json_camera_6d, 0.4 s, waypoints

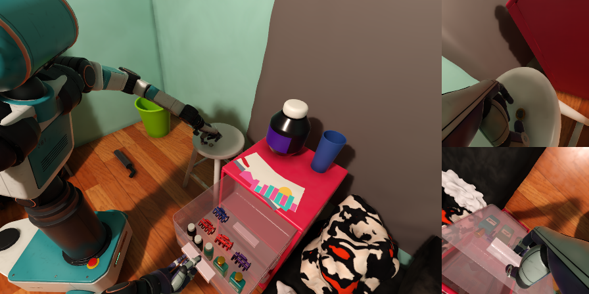R -68 332 611, 71 -45 54, -4 74 67, 9, tips 15 33 122, 20 59 122, 4 54 123, -13 57 120, -28 61 108. L -53 -20 1124, -4 74 68, -93 21 -29, 19, tips 17 -22 105, 17 -74 105, 6 -37 87, -8 -31 78, -18 -32 70. Camera 904, 5 -74 -67
{"right": {"position": [-0.068, 0.332, 0.611], "rotation": [0.700, 0.499, -0.511, -0.039, 0.740, 0.671], "gripper": 0.009, "thumb": [0.015, 0.033, 0.122], "index": [0.020, 0.059, 0.122], "middle": [0.004, 0.054, 0.123], "ring": [-0.013, 0.057, 0.120], "little": [-0.028, 0.061, 0.108]}, "left": {"position": [-0.053, -0.020, 1.124], "rotation": [0.357, 0.644, -0.677, -0.933, 0.212, -0.290], "gripper": 0.019, "thumb": [0.017, -0.022, 0.105], "index": [0.017, -0.074, 0.105], "middle": [0.006, -0.037, 0.087], "ring": [-0.008, -0.031, 0.078], "little": [-0.018, -0.032, 0.070]}}

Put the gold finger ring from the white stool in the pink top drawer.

{"right": {"position": [-0.069, 0.332, 0.611], "rotation": [0.700, 0.505, -0.505, -0.049, 0.739, 0.672], "gripper": 0.000, "thumb": [0.016, 0.054, 0.114], "index": [0.021, 0.053, 0.120], "middle": [0.005, 0.046, 0.119], "ring": [-0.012, 0.053, 0.119], "little": [-0.027, 0.058, 0.107]}, "left": {"position": [-0.053, -0.005, 1.137], "rotation": [0.357, 0.643, -0.677, -0.933, 0.213, -0.289], "gripper": 0.019, "thumb": [0.017, -0.021, 0.104], "index": [0.016, -0.075, 0.105], "middle": [0.006, -0.037, 0.087], "ring": [-0.008, -0.031, 0.078], "little": [-0.017, -0.032, 0.070]}}
